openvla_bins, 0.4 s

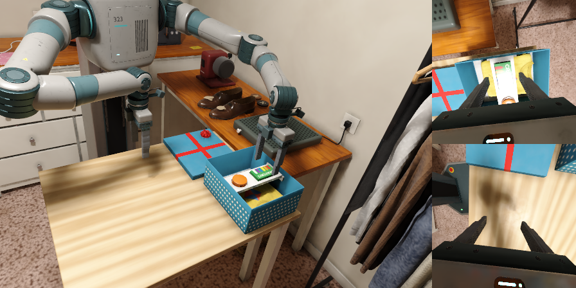R -278 9 1083, -11 82 56, 53 53 -67, 98. L 180 70 1054, -11 82 55, 53 52 -67, 85. Base. Camera 765, 12 -82 -56

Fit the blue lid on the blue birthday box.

128 128 128 128 128 128 196 129 112 125 128 128 128 179 128 128 128
